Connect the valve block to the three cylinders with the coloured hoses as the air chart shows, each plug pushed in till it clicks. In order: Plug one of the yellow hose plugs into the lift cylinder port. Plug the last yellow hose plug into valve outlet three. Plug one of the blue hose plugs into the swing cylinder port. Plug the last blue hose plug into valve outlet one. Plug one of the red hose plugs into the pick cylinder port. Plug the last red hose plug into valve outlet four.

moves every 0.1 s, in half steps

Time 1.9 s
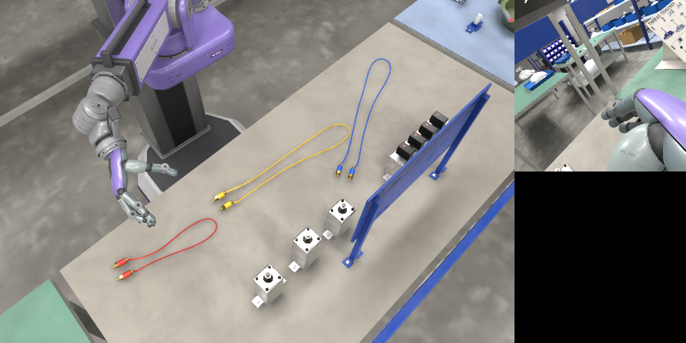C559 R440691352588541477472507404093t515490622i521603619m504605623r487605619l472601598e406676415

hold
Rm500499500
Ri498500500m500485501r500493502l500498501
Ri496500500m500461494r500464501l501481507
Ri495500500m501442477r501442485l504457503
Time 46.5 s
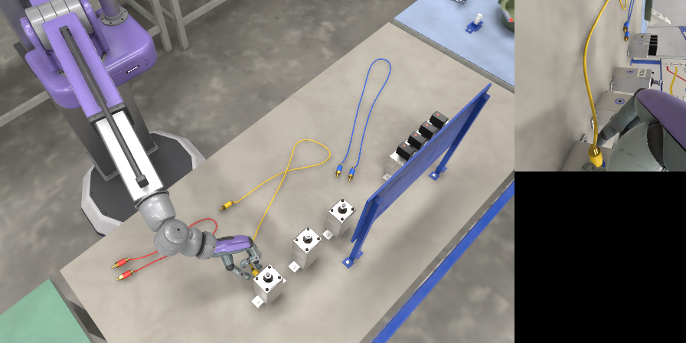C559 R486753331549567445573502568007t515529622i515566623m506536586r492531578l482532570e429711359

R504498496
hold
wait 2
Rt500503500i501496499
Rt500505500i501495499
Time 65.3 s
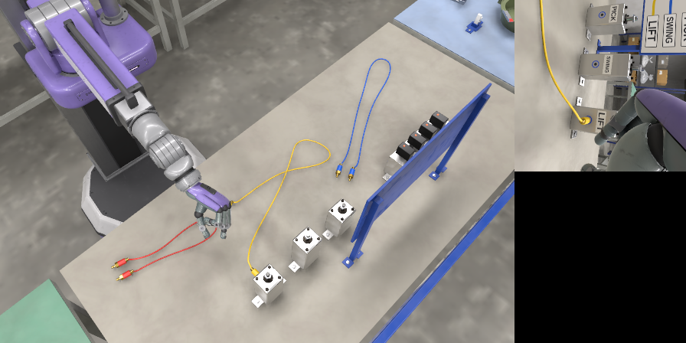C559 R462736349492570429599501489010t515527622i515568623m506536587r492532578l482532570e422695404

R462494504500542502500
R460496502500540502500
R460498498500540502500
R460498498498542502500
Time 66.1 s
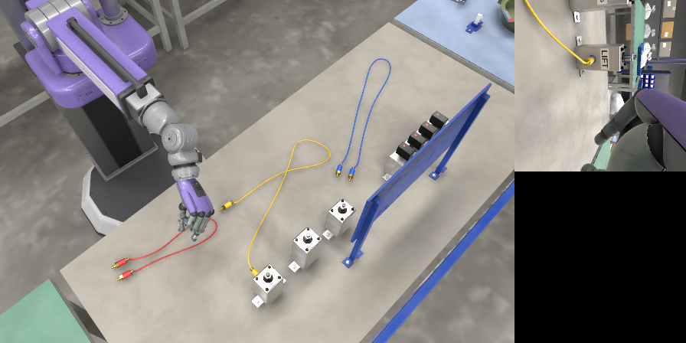C559 R446735350455570444578501437010t515527622i515568623m506536587r492532578l482532570e428694411

R458500498500542502500
R462498498502538502500
R474498499502524504500
hold
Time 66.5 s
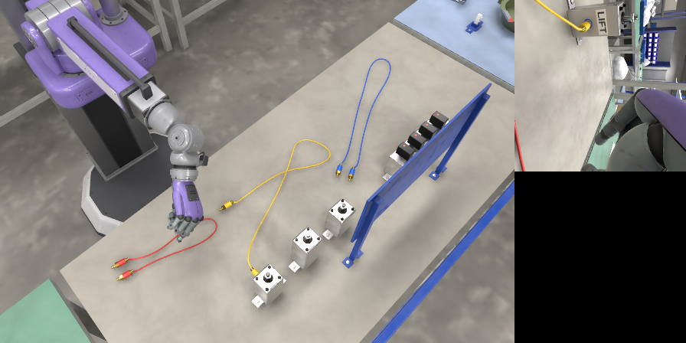C559 R439734350442569457561501421010t515527622i515568623m506536587r492532578l482532570e431694410

R496500500500504502500
hold
hold
hold
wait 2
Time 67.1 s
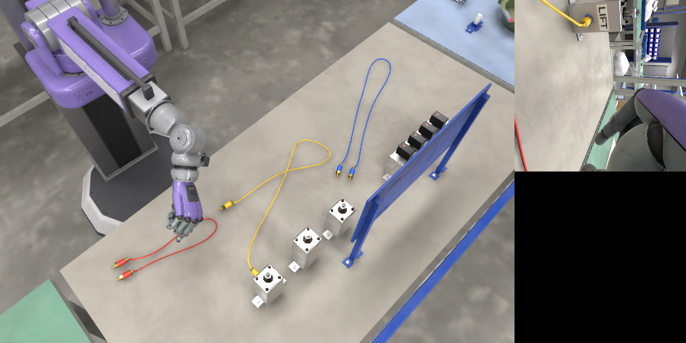C559 R439735350441569458560502420010t515527622i515568623m506536587r492532578l482532570e432694409

R498500500
hold
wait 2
B499504500
B498513500
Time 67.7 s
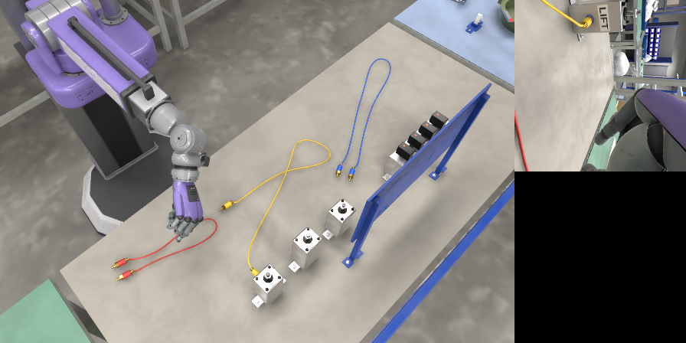C559 R439735350441569458560502420010t515527622i515568623m506536587r492532578l482532570e432694410

B496526500
B495538500
B494549499
B493556499
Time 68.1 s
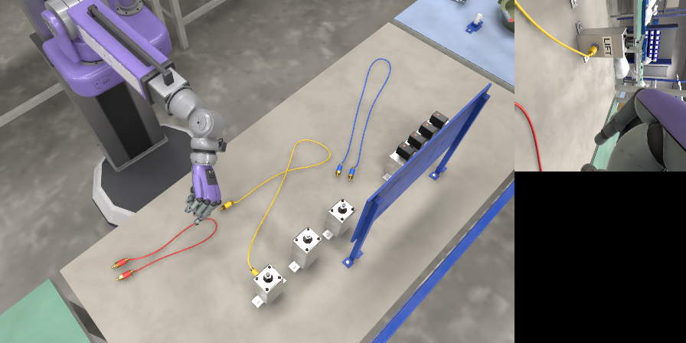C559 R451735364441569458560502420010t515527622i515568623m506536587r492532578l482532570e442694421

B492562500
B491562500
B491561500
B492558500
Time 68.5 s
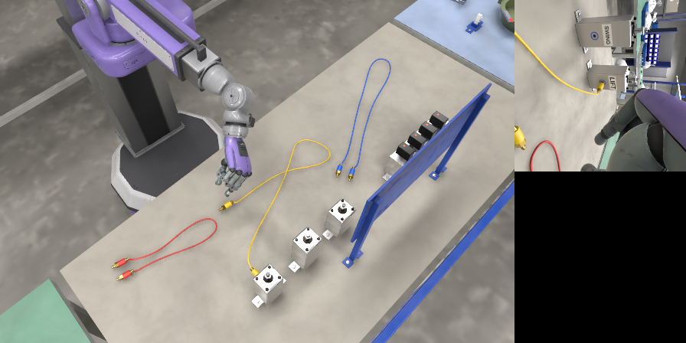C559 R468735381441569458560502420010t515527622i515568623m506536587r492532578l482532570e460694440

B494550499
B495540499
B496528500
B498515500
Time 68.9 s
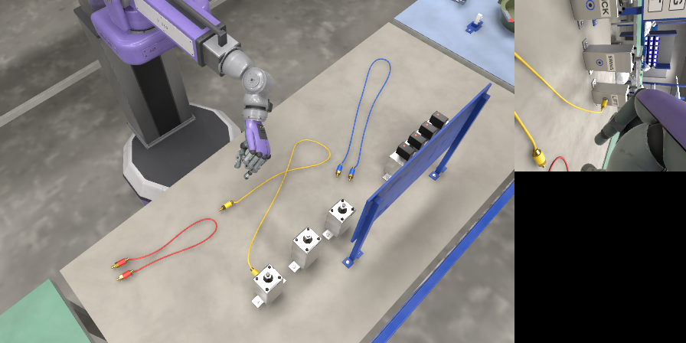C559 R480735394441569458559502420010t515527622i515568623m506536587r492532578l482532570e472694453

R496500498
hold
hold
hold
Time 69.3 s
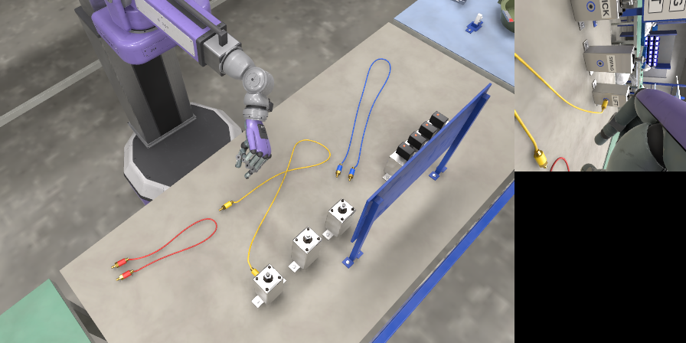C559 R480735395441569458559502420010t515527622i515568623m506536587r492532578l482532570e473694454

R488532493
R477564483
R473576479500498500500
R479566483
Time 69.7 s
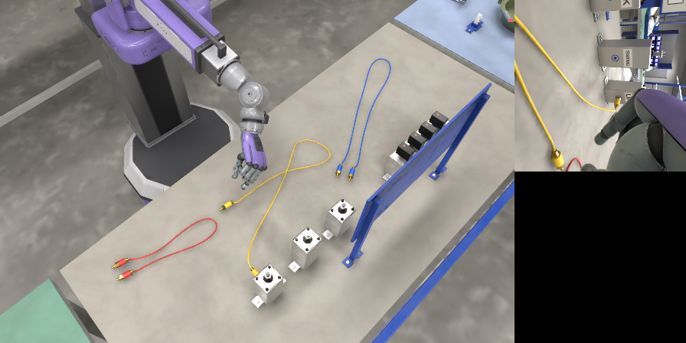C559 R476747391441569458560502420010t515527622i515568623m506536587r492532578l482532570e471702452

R485538491
R494514496
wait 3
R498498500
R496502498
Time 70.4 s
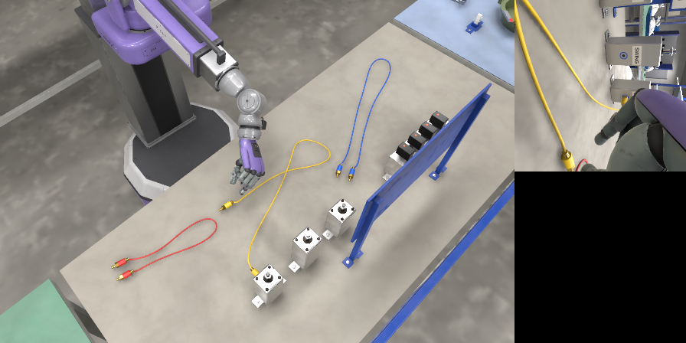C559 R475750391441569458560502420010t515527622i515568623m506536587r492532578l482532570e469707450

R483516485
R468534472
R464544468500502500500
R466544474
